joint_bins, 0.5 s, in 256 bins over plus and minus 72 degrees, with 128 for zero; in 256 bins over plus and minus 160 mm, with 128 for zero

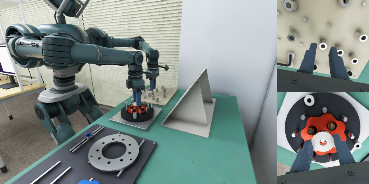R joints 89 13 -100 86 -91 80 28, 463 -2 68, 2 -1 -100, 71 -70 2, 40. L joints 84 58 -97 107 -97 79 50, 433 272 48, 0 0 -100, 0 -100 0, 25. Torso joints 372. Base. Camera 780 -574 363, -44 82 -35, 89 46 -3

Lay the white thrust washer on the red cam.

126 127 128 125 128 127 127 71 128 128 128 128 128 128 128 57 128 128 128 128
